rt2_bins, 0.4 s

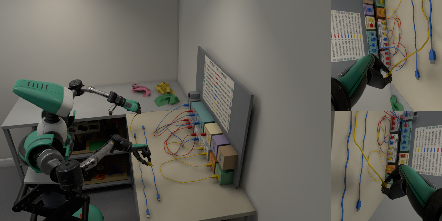R 555 -216 139, 49 -51 -71, 72 70 0, 3, tips 15 34 124, 16 58 125, 7 45 63, -10 43 56, -22 42 51. L 561 295 165, 50 52 -70, -72 69 0, 3, tips 15 -34 124, 16 -58 126, 6 -45 63, -10 -43 56, -22 -42 51. Base. Camera 421 -1360 1091, 17 86 -48, 98 -20 -1

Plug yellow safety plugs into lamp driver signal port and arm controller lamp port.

0 134 148 156 128 128 183 255 128 128 128 128 128 128 128 128 128 128 128 128 128 128 128 136 74 140 128 128 71 255 128 128 128 128 128 128 128 128 128 128 128 128 128 128 128 128 128 128
